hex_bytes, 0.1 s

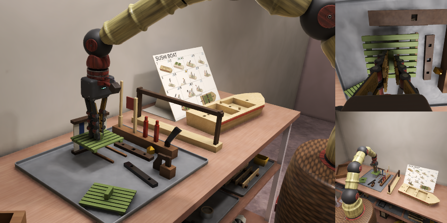R -185 453 980, 0 100 1, 64 -1 77, 11. Camera 562, 3 35 94, 100 -8 0

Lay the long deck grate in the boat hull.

7928A670A80480188CFFF
